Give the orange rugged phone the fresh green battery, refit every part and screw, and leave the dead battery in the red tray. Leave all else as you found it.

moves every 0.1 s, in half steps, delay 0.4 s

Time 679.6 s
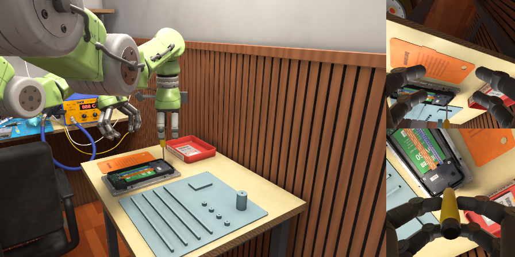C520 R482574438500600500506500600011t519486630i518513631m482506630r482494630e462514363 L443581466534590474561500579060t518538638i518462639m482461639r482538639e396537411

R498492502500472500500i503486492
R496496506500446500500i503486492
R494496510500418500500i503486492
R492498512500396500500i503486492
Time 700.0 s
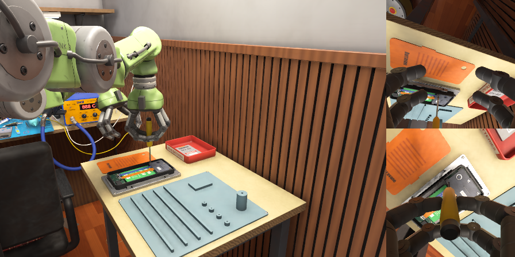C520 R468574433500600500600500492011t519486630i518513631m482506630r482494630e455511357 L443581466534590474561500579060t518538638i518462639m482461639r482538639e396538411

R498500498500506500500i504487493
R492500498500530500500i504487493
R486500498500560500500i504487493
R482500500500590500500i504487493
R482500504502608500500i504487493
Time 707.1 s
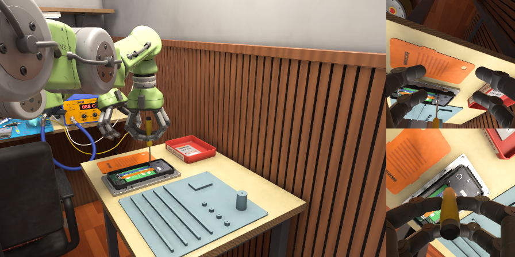C520 R468573433500600500600500492011t519486630i518513631m482506630r482494630e455511357 L443581466534590474561500579060t518538638i518462639m482461639r482538639e396538411

Ri505486492
R500500496i505487493
Ri505487493
R498500498500506500500i505486493
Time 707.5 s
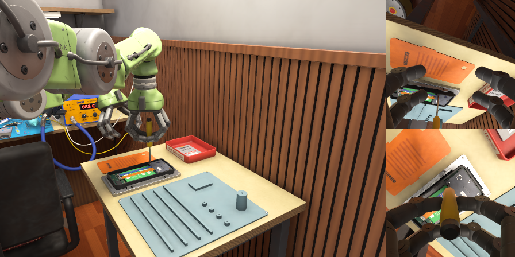C520 R468574433500600500600500492011t519486630i518513631m482506630r482494630e455512357 L443581466534590474561500579060t518538638i518462639m482461639r482538639e396538411

R492500498500530500500i505486492
R486500498500560500500i505486493
R482500500500590500500i505486493
R480500503500608500500i505486493
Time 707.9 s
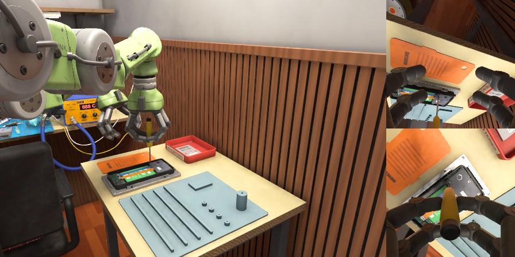C520 R468574433500600500600500492011t519486630i518513631m482506630r482494630e455512357 L443581466534590474561500579060t518538638i518462639m482461639r482538639e396538411

R482500508500616500500i505486493
R486500512500618500500i505486493
R490500514500618500500i505486492
R494500516502616500500i505486492
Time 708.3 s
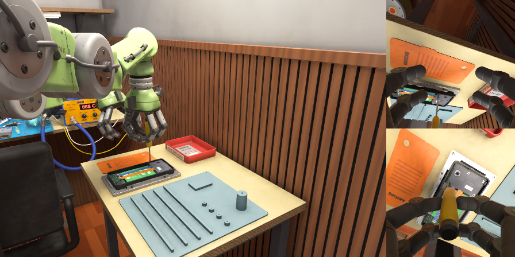C520 R465574434500600500583500445011t519486630i518513631m482506630r482494630e454513357 L443581466534590474561500579060t518538638i518462639m482461639r482538639e396538411

R498500518502618500500i505486492
R502500516500618500500i505486493
R508500514500618500500i505487493
R512500514500618500500i505487493
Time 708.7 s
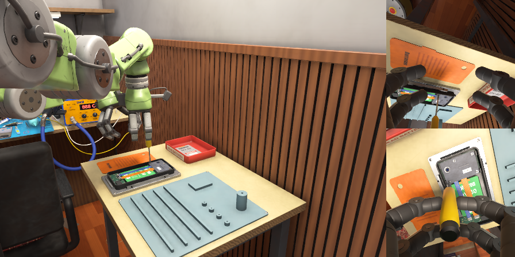C520 R462574437500600500512500401011t519486630i518513631m482506630r482494630e453514360 L443581466534590474561500579060t518538638i518462639m482461639r482538639e396538411

R514500512502618500500i505486492
R516500508502618500500i505486492
R518500502502618500500i505486492
R520500499500618500500i505486492
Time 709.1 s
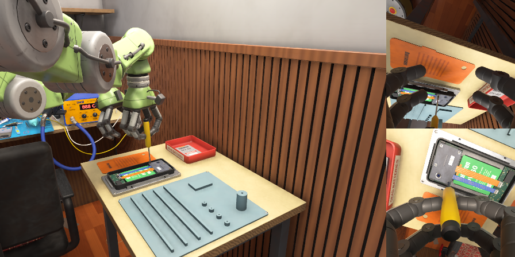C520 R463574441501600499432500426011t519486630i518513631m482506630r482494630e453513364 L443581466534590474561500579060t518538638i518462639m482461639r482538639e396538411

R520500495500618500500i505486492
R518500490502618500500i505486492
R516500486502616500500i505486492
R514500482500616500500i505486492
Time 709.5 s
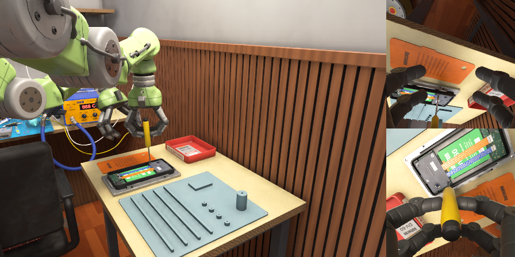C520 R466574443500600500400500504011t519486630i518513631m482506630r482494630e455511367 L443581466534590474561500579060t518538638i518462639m482461639r482538639e396538411

R513500480500618500500i505486492
R509500480502612500500i505486492
R504500482502592500500i505486492
R502500484500564500500i505486492
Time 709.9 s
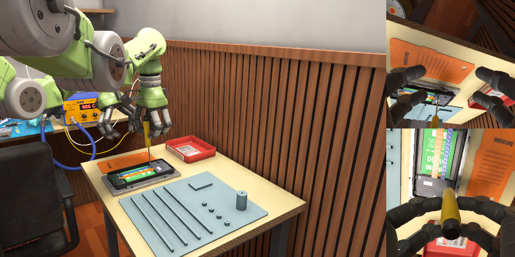C520 R470574442500600500438500578011t519486630i518513631m482506630r482494630e457512366 L443581466534590474561500579060t518538638i518462639m482461639r482538639e396538411

R500496492500522500500i505486492
R500494498500494500500i505486492
R498492500500488500500i505486492
R498490500500486500500i505486492
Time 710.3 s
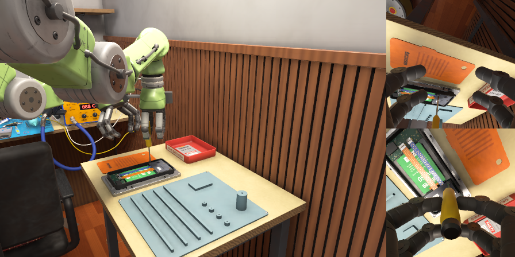C520 R472574439500600500507500600011t519486630i518513631m482506630r482494630e457516363 L443581466534590474561500579060t518538638i518462639m482461639r482538639e396538411

R498492502500468500500i505486492
R496496506500442500500i505486492
R492498510502412500500i505486492
R490496512502394500500i505486492
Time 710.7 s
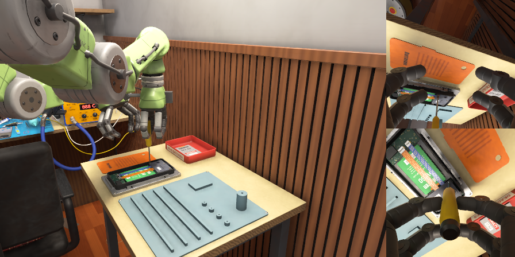C520 R472573439500600500507500600011t519486630i518513631m482506630r482494630e458517363 L443581466534590474561500579060t518538638i518462639m482461639r482538639e396538411

R486496512500386500500i505486492
R482498508500386500500i505486492
R482498504500386500500i505486492
R480498497500384500500i505486492
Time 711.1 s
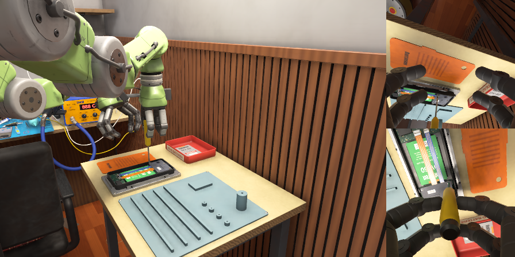C520 R470573441500600500449500586011t519486630i518513631m482506630r482494630e457514365 L443581466534590474561500579060t518538638i518462639m482461639r482538639e396538411

R480496495502384500500i505486492
R480498489500384500500i505486492
R482496486500384500500i505486492
R484498484500384500500i505486492
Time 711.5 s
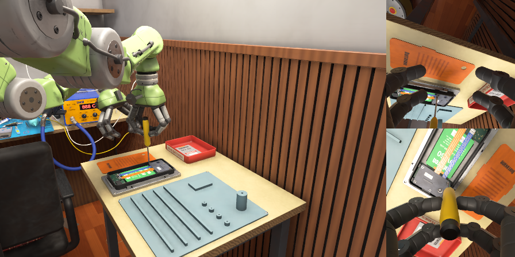C520 R467573443500600499404500529011t519486630i518513631m482506630r482494630e456511366 L443581466534590474561500579060t518538638i518462639m482461639r482538639e396538411

R488498482500386500500i505486492
R493498480500386500500i505486492
R497498478500384500500i505486492
R499498476500384500500i505486492
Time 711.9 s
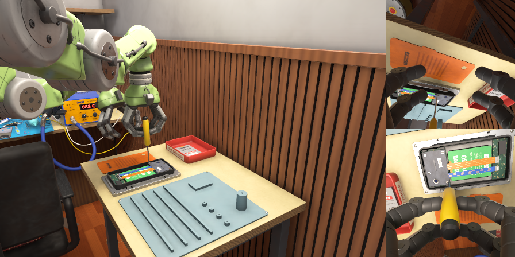C520 R463573441500600500415500447011t519486630i518513631m482506630r482494630e454512365 L443581466534590474561500579060t518538638i518462639m482461639r482538639e396538411

R505498476500384500500i505486492
R509498478500384500500i505486492e504490486 Le502500502
R512498482500384500500i505486492
R514498484500386500500i505486492
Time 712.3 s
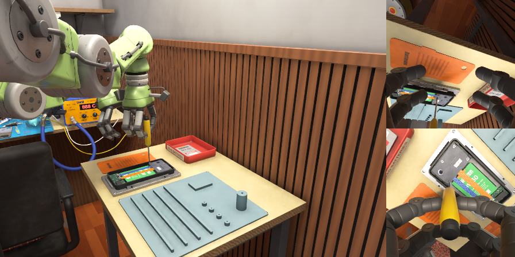C520 R462573438500600500483500401011t519486630i518513631m482506630r482494630e453514361 L443581466534590474561500579060t518538638i518462639m482461639r482538639e396538411

R516498488500386500500i505486492
R516498490500390500500i505486492
R514496494500410500500i505486492
R510498496500434500500i505486492
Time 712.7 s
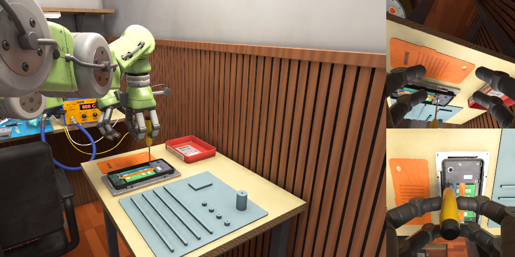C520 R464572434500600500563500422011t519486630i518513631m482506630r482494630e453513357 L443581466534590474561500579060t518538638i518462639m482461639r482538639e396538411

R506498498500466500500i505486493
Ri505486493
Ri505486492
Ri505486492
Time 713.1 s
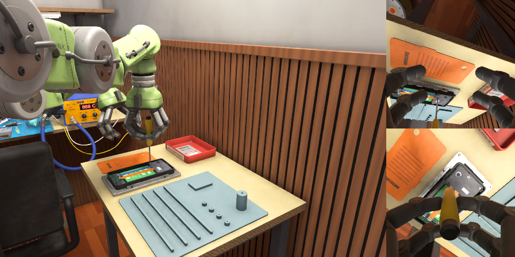C520 R467572433500600500599500483011t519486630i518513631m482506630r482494630e455511356 L443581466534590474561500579060t518538638i518462639m482461639r482538639e396538411

Ri505486492
Ri505486492
Ri505486492
Ri505486492
Ri505486492
Ri505486492
R500498496500498500500i505486492
R500500496i505486492
R500504498i505486492
R500504498i505486492
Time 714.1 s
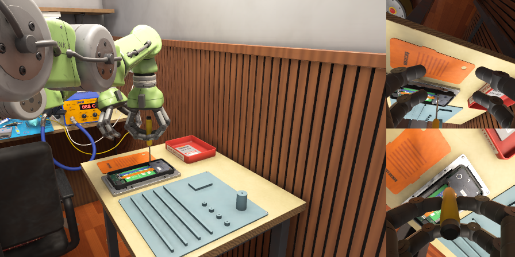C520 R468572433500600500600500492011t519486630i518513631m482506630r482494630e455510357 L443581466534590474561500579060t518538638i518462639m482461639r482538639e396538411

R500502498i505486492
R500502498i505486492
R500504496i505486492
R500502496i505486492
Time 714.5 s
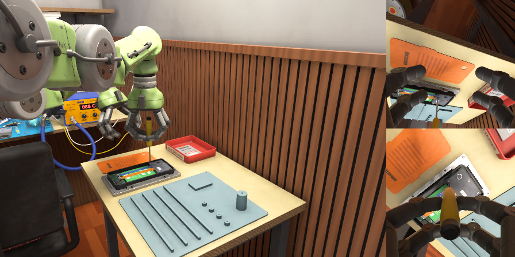C520 R468573433500600500600500493011t519486630i518513631m482506630r482494630e455510357 L443581466534590474561500579060t518538638i518462639m482461639r482538639e396538411

Ri505486492
Ri505486492
Ri505486492
R498500496500508500500i505486492
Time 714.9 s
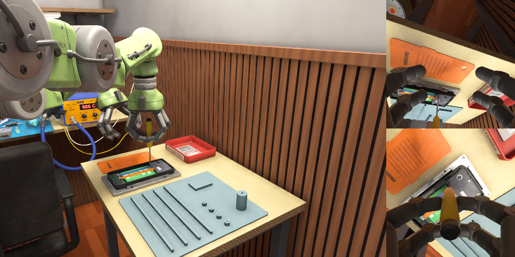C520 R468574433500600500600500493011t519486630i518513631m482506630r482494630e455511357 L443581466534590474561500579060t518538638i518462639m482461639r482538639e396538411

R492500498500532500500i505486492
R486500498500560500500i505486492
R482500502500588500500i505486492
R480500503500608500500i505486492
R482500508500616500500i505486492
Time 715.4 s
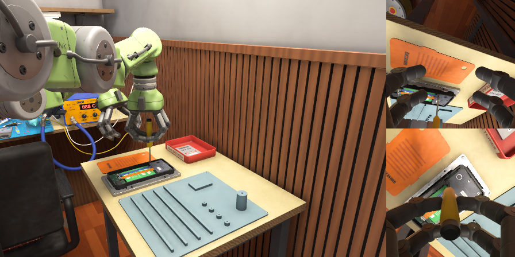C520 R467574433500600500599500488011t519486630i518513631m482506630r482494630e455511357 L443581466534590474561500579060t518538638i518462639m482461639r482538639e396538411

R486500512500618500500i505487492
R490500514500618500500i505487492
R494500516500618500500i505487493
R498500516500618500500i505486493
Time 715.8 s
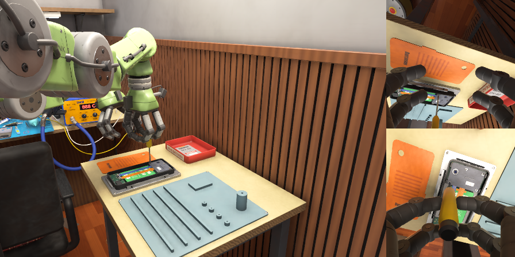C520 R464574434500600500570500429011t519486630i518513631m482506630r482494630e453513357 L443581466534590474561500579060t518538638i518462639m482461639r482538639e396538411

R502500516500618500500i505486493
R506500516502618500500i505486493
R510500514502618500500i505486492
R514500510500618500500i505486492
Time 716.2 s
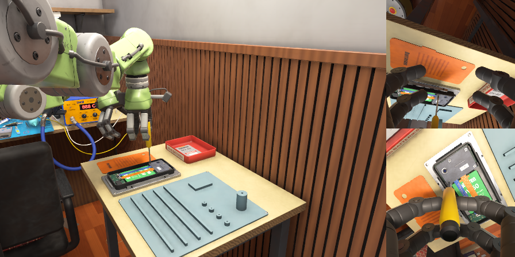C520 R462574438500600500491500400011t519486630i518513631m482506630r482494630e453513361 L443581466534590474561500579060t518538638i518462639m482461639r482538639e396538411

R516500506500618500500i505486492
R518500504500618500500i505486492
R520500501502618500500i505486492
R520498495502618500500i505486492
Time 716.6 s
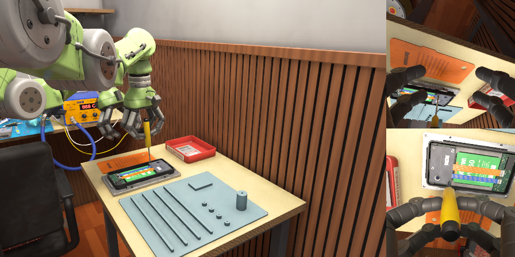C520 R463574442500600500418500443011t519486630i518513631m482506630r482494630e453512365 L443581466534590474561500579060t518538638i518462639m482461639r482538639e396538411

R518500490500616500500i505486492
R518500486500618500500i505486492
R514500484502618500500i505486492
R513500480502618500500i505486492
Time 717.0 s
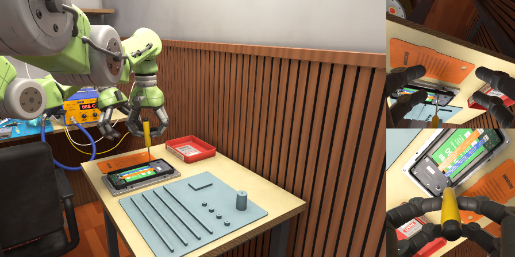C520 R467574443500600500403500525011t519486630i518513631m482506630r482494630e455510367 L443581466534590474561500579060t518538638i518462639m482461639r482538639e396538411

R509500478500610500500i505486492
R504500482500592500500i505486492
R500498486500564500500i505486492
R500496492500522500500i505486492
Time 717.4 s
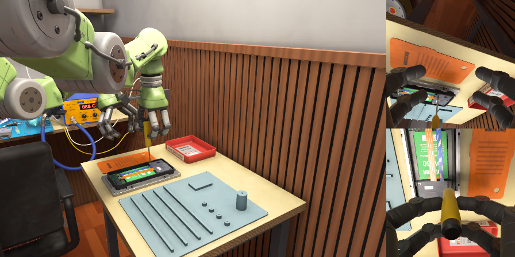C520 R471574441500600500456500590011t519486630i518513631m482506630r482494630e457513365 L443581466534590474561500579060t518538638i518462639m482461639r482538639e396538411

R500492498500494500500i505486492
R500490500500490500500i505486492
R498492500500486500500i505486492
R498496502500466500500i505486492
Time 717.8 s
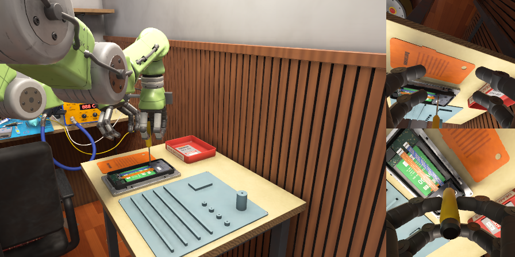C520 R472574438500600500512500599011t519486630i518513631m482506630r482494630e458517362 L443581466534590474561500579060t518538638i518462639m482461639r482538639e396538411

R496496506502440500500i505486492
R492496510502414500500i505486492
R488496512500394500500i505486492
R486496512500386500500i505486492
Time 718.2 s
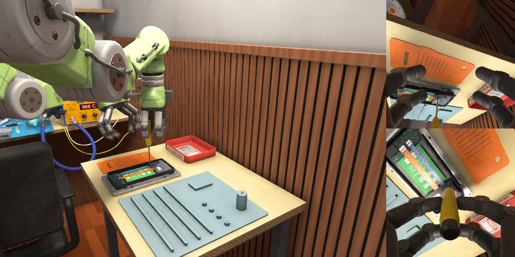C520 R472573439500600499502501600011t519486630i518513631m482506630r482494630e458516363 L443581466534590474561500579060t518538638i518462639m482461639r482538639e396538411

R484498508500386500500i505486492
R482498502500386500500i505486492
R480496497502386500500i505486492
R478498493502384500500i505486492
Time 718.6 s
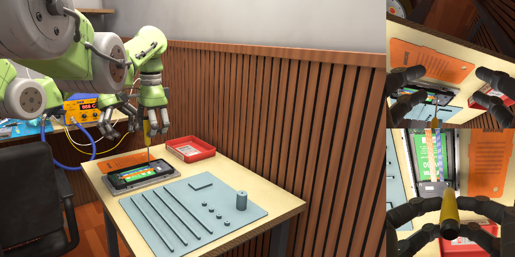C520 R469573442500600499432500573011t519486630i518513631m482506630r482494630e457512366 L443581466534590474561500579060t518538638i518462639m482461639r482538639e396538411

R480496491500384500500i505486492
R482498486500386500500i505486492
R486498484500384500500i505486492
R489498480500384500500i505486492
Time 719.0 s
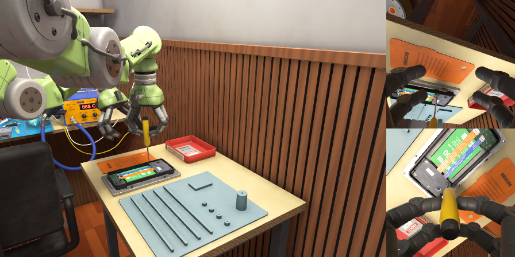C520 R466573443500600500400500508011t519486630i518513631m482506630r482494630e455511366 L443581466534590474561500579060t518538638i518462639m482461639r482538639e396538411

R493496480500384500500i505486492
R497498478500386500500i505486492
R499498478500386500500i505486492
R505498478500384500500i505486492
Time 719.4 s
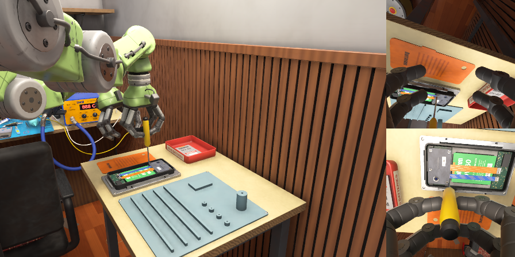C520 R463573441500600500428500430011t519486630i518513631m482506630r482494630e453512364 L443581466534590474561500579060t518538638i518462639m482461639r482538639e396538411

R509498478500384500500i505486492
R513498480500384500500i505486492
R514498484500384500500i505486492
R516496488500384500500i505486492
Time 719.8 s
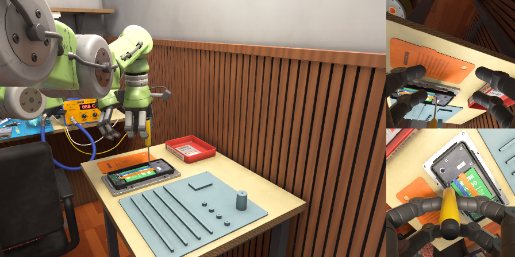C520 R462573437500600500504500400011t519486630i518513631m482506630r482494630e453514360 L443581466534590474561500579060t518538638i518462639m482461639r482538639e396538411

R518498490500392500500i505486492
R516498494500410500500i505486492e508478502 Le502500502
R510498496500434500500i505486493
R504498498500466500500i505486493
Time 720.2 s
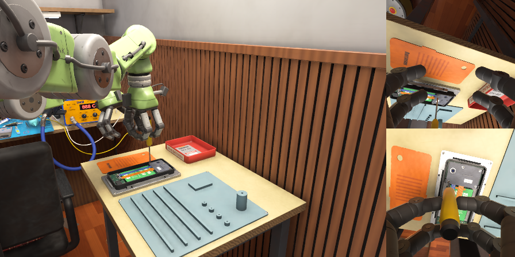C520 R465572433500600500578500437011t519486630i518513631m482506630r482494630e453513357 L443581466534590474561500579060t518538638i518462639m482461639r482538639e396538411

Ri505486492
Ri505486492
Ri505486492
Ri505486492
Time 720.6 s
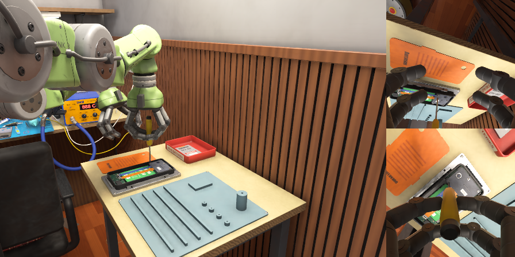C520 R468572433500600500600500491011t519486630i518513631m482506630r482494630e455510356 L444581466534590474561500579060t518538638i518462639m482461639r482538639e396538411

Ri505486492
Ri505486492
Ri505486492
Ri505486492
Ri505486492
Ri505486492
R500502498i505486492
R500504498i505486492
R500504498i505486492
R500504498i505486492
R500504498i505486492
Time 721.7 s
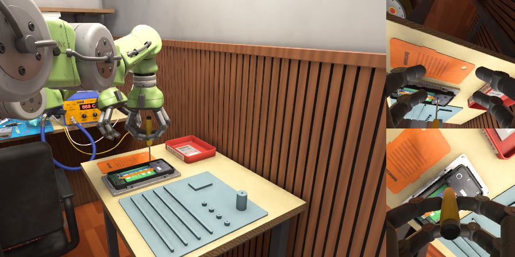C520 R468572433500600500600500492011t519486630i518513631m482506630r482494630e455510356 L443581466534590474561500579060t518538638i518462639m482461639r482538639e396538411

R500502496i505486492
Ri505486492
Ri505486492
Ri505486492
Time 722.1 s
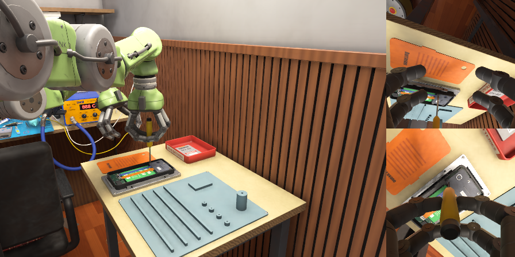C520 R468574433500600500600500492011t519486630i518513631m482506630r482494630e455510357 L443581466534590474561500579060t518538638i518462639m482461639r482538639e396538411

Ri505486492
R498500498500506500500i505486492
R492500498500530500500i505486492
R484500498500560500500i505486492
R480500499500590500500i505486492
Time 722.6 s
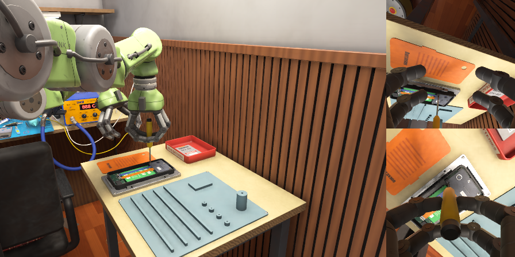C520 R468574433500600500600500492011t519486630i518513631m482506630r482494630e455510357 L443581466534590474561500579060t518538638i518462639m482461639r482538639e396538411

R482500504500608500500i505486492
R484500508500616500500i505486492
R486500512500618500500i505486492
R490500516500618500500i506487492
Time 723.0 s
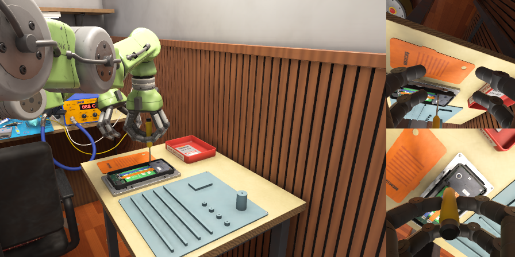C520 R466574433500600500595500470011t519486630i518513631m482506630r482494630e454511357 L443581466534590474561500579060t518538638i518462639m482461639r482538639e396538411

R494500516500618500500i506487492
R498500516500618500500i506487492
R502500516500616500500i506486493
R506500516502616500500i506486493
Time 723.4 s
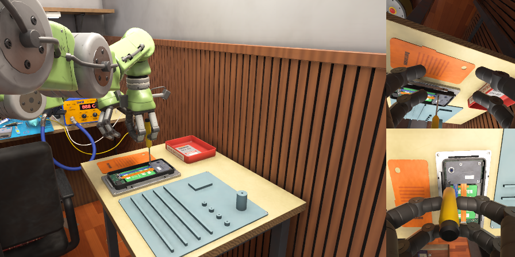C520 R463574435500600500543500410011t519486630i518513631m482506630r482494630e453513359 L443581466534590474561500579060t518538638i518462639m482461639r482538639e396538411

R510500514502618500500i506486493
R514500510500620500500i506486492
R518500506500618500500i506486492
R518500502500618500500i506486492
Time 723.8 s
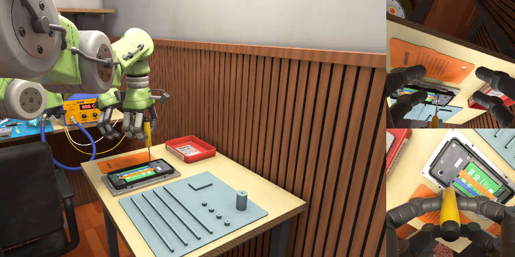C520 R462574440500600499460500409011t519486630i518513631m482506630r482494630e453512363 L443581466534590474561500579060t518538638i518462639m482461639r482538639e396538411

R518500498502618500500i506486492
R520498495502618500500i506486492
R520500491500618500500i506486492
R518500488500618500500i506486492
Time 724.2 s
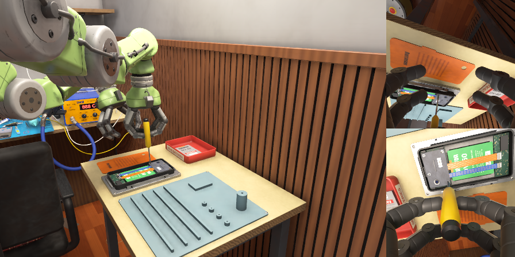C520 R465574443500600499404500472011t519486630i518513631m482506630r482494630e454510366 L443581466534590474561500579060t518538638i518462639m482461639r482538639e396538411

R514500484500618500500i506486492
R511500480502618500500i506486492
R509500478502610500500i506486492
R505500480500592500500i506486492
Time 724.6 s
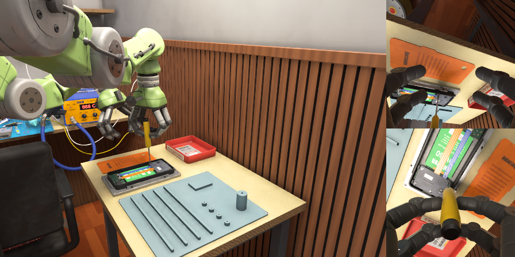C520 R469574443500600499416500555011t519486630i518513631m482506630r482494630e456511366 L443581466534590474561500579060t518538638i518462639m482461639r482538639e396538411

R502498486500562500500i506486492
R500496494500522500500i506486492
R500492498500494500500i506486492
R498490500500490500500i506486492
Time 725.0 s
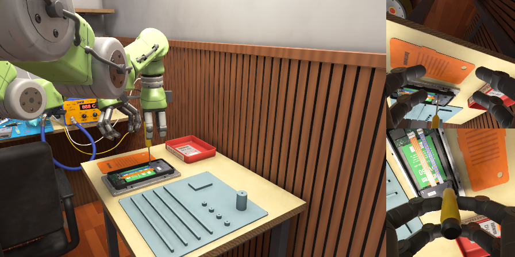C520 R472574440500600500486500599011t519486630i518513631m482506630r482494630e457515363 L443581466534590474561500579060t518538638i518462639m482461639r482538639e396538411

R498492498500488500500i506486492
R498494502500468500500i506486492
R496496506500440500500i506486492
R492498510500412500500i506486492
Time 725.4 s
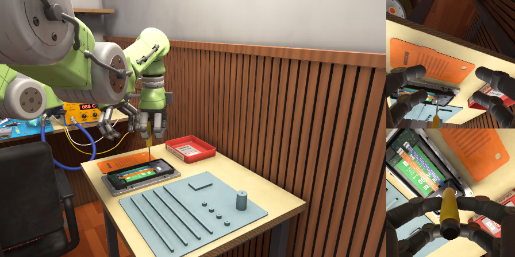C520 R472574438500600500509500600011t519486630i518513631m482506630r482494630e458516362 L443581466534590474561500579060t518538638i518462639m482461639r482538639e396538411

R488498512502394500500i506486492
R486496512502386500500i506486492
R484496508500384500500i506486492
R482496504500384500500i506486492
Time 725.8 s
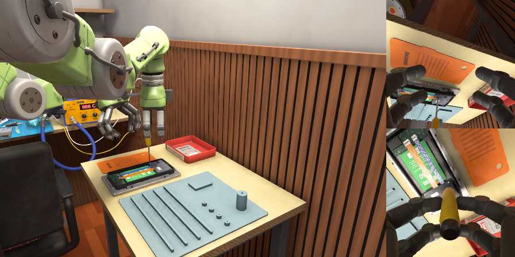C520 R471573440500600500485500599011t519486630i518513631m482506630r482494630e457515364 L443581466534590474561500579060t518538638i518462639m482461639r482538639e396538411

R480498497500386500500i506486492
R480498493500386500500i506486492
R480496491500384500500i506486492
R482498486500384500500i506486492
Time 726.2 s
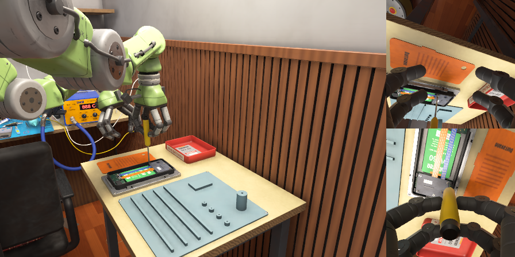C520 R469573443500600499418500557011t519486630i518513631m482506630r482494630e456511366 L443581466534590474561500579060t518538638i518462639m482461639r482538639e396538411

R486498484500384500500i506486492
R489498480500384500500i506486492
R491496480500386500500i506486492
R497498478500386502500i506486492
